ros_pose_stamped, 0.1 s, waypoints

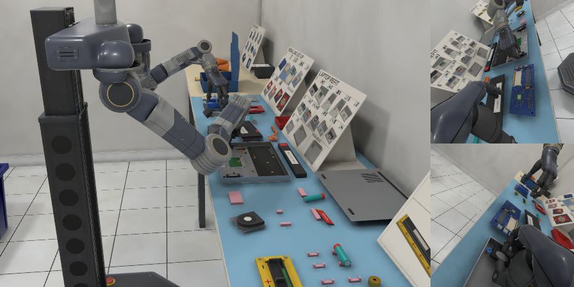R 404 199 19, -6 9 -99, -1 100 9, 7, tips 19 30 107, 18 61 108, 7 44 67, -10 42 59, -22 40 53. L 394 473 114, 0 0 -100, -50 87 0, 96, tips 15 9 124, 23 -103 125, 7 -103 125, -10 -41 66, -22 -39 59. Base. Camera 219 -1321 620, 9 93 -36, 100 -10 0
right_pose: {position: {x: 0.4038, y: 0.1990, z: 0.0193}, orientation: {x: 0.006, y: -0.999, z: -0.045, w: 0.029}}
right_gripper: {position: 0.0073}
right_thumb: {thumb_x: 0.0185, thumb_y: 0.0305, thumb_z: 0.1068}
right_index: {index_x: 0.0180, index_y: 0.0613, index_z: 0.1082}
right_middle: {middle_x: 0.0066, middle_y: 0.0442, middle_z: 0.0666}
right_ring: {ring_x: -0.0097, ring_y: 0.0419, ring_z: 0.0589}
right_little: {little_x: -0.0216, little_y: 0.0404, little_z: 0.0534}
left_pose: {position: {x: 0.3936, y: 0.4728, z: 0.1139}, orientation: {x: 0.259, y: -0.966, z: 0.001, w: 0.003}}
left_gripper: {position: 0.0960}
left_thumb: {thumb_x: 0.0149, thumb_y: 0.0091, thumb_z: 0.1240}
left_index: {index_x: 0.0234, index_y: -0.1029, index_z: 0.1252}
left_middle: {middle_x: 0.0066, middle_y: -0.1028, middle_z: 0.1255}
left_ring: {ring_x: -0.0097, ring_y: -0.0406, ring_z: 0.0665}
left_little: {little_x: -0.0217, little_y: -0.0388, little_z: 0.0593}
base: {forward: 0.0000, left: 0.0000, turn_left: 0.000}

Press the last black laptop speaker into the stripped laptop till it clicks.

right_pose: {position: {x: 0.4029, y: 0.1982, z: 0.0162}, orientation: {x: 0.000, y: -0.999, z: -0.045, w: 0.028}}
right_gripper: {position: 0.0028}
right_thumb: {thumb_x: 0.0184, thumb_y: 0.0319, thumb_z: 0.1055}
right_index: {index_x: 0.0184, index_y: 0.0575, index_z: 0.1065}
right_middle: {middle_x: 0.0066, middle_y: 0.0442, middle_z: 0.0665}
right_ring: {ring_x: -0.0098, ring_y: 0.0420, ring_z: 0.0588}
right_little: {little_x: -0.0210, little_y: 0.0404, little_z: 0.0542}
left_pose: {position: {x: 0.3934, y: 0.4731, z: 0.1135}, orientation: {x: 0.259, y: -0.966, z: 0.001, w: 0.003}}
left_thumb: {thumb_x: 0.0150, thumb_y: 0.0088, thumb_z: 0.1238}
left_index: {index_x: 0.0233, index_y: -0.1031, index_z: 0.1252}
left_middle: {middle_x: 0.0066, middle_y: -0.1030, middle_z: 0.1255}
left_ring: {ring_x: -0.0097, ring_y: -0.0397, ring_z: 0.0650}
left_little: {little_x: -0.0215, little_y: -0.0388, little_z: 0.0593}
base: {forward: 0.0000, left: -0.0003, turn_left: 0.000}
